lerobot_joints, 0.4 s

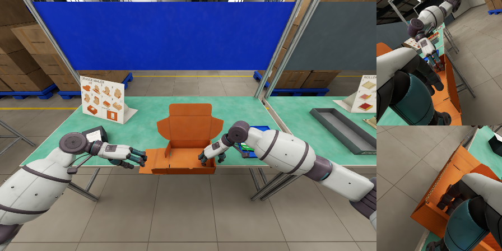R joints 57 51 -58 115 77 -67 -45, 530 -138 43, 6 -11 -99, -7 99 -11, 65, tips 21 18 153, 31 107 154, 6 99 154. L joints 14 49 0 117 104 -75 -65, 470 250 126, 3 -38 -92, -9 92 -39, 45, tips 21 -25 153, 30 -90 155, 6 -91 154. Torso joints 514. Base. Head 0 45. Camera 173 0 688, 71 0 -71, 0 -100 0
{"right_j1.pos": 56.5, "right_j2.pos": 51.3, "right_j3.pos": -58.0, "right_j4.pos": 114.6, "right_j5.pos": 77.0, "right_j6.pos": -67.2, "right_j7.pos": -44.7, "right_grip.pos": 54, "right_thumb_x.pos": 21.2, "right_thumb_y.pos": 17.6, "right_thumb_z.pos": 153.1, "right_index_x.pos": 30.7, "right_index_y.pos": 106.5, "right_index_z.pos": 154.0, "right_middle_x.pos": 6.1, "right_middle_y.pos": 98.8, "right_middle_z.pos": 154.1, "left_j1.pos": 13.8, "left_j2.pos": 49.1, "left_j3.pos": -0.5, "left_j4.pos": 117.1, "left_j5.pos": 103.9, "left_j6.pos": -75.0, "left_j7.pos": -64.7, "left_grip.pos": 38, "left_thumb_x.pos": 21.1, "left_thumb_y.pos": -25.1, "left_thumb_z.pos": 153.2, "left_index_x.pos": 30.2, "left_index_y.pos": -90.4, "left_index_z.pos": 154.8, "left_middle_x.pos": 6.1, "left_middle_y.pos": -91.1, "left_middle_z.pos": 154.3, "t1.pos": 514.1, "forward.pos": 0.0, "left.pos": 0.0, "turn_left.pos": 0.0, "pan.pos": -0.1, "tilt.pos": 45.0}

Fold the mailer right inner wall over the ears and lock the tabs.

{"right_j1.pos": 59.3, "right_j2.pos": 51.5, "right_j3.pos": -54.0, "right_j4.pos": 116.7, "right_j5.pos": 82.3, "right_j6.pos": -67.8, "right_j7.pos": -38.4, "right_grip.pos": 51, "right_thumb_x.pos": 21.2, "right_thumb_y.pos": 17.7, "right_thumb_z.pos": 153.2, "right_index_x.pos": 29.8, "right_index_y.pos": 99.0, "right_index_z.pos": 154.5, "right_middle_x.pos": 6.1, "right_middle_y.pos": 98.5, "right_middle_z.pos": 154.4, "left_j1.pos": 14.0, "left_j2.pos": 49.1, "left_j3.pos": -0.6, "left_j4.pos": 116.7, "left_j5.pos": 104.0, "left_j6.pos": -75.1, "left_j7.pos": -64.8, "left_grip.pos": 38, "left_thumb_x.pos": 21.2, "left_thumb_y.pos": -25.2, "left_thumb_z.pos": 153.2, "left_index_x.pos": 30.2, "left_index_y.pos": -91.0, "left_index_z.pos": 154.8, "left_middle_x.pos": 6.0, "left_middle_y.pos": -91.1, "left_middle_z.pos": 154.3, "t1.pos": 514.3, "forward.pos": 0.1, "left.pos": 0.0, "turn_left.pos": 0.0, "pan.pos": -0.2, "tilt.pos": 45.0}
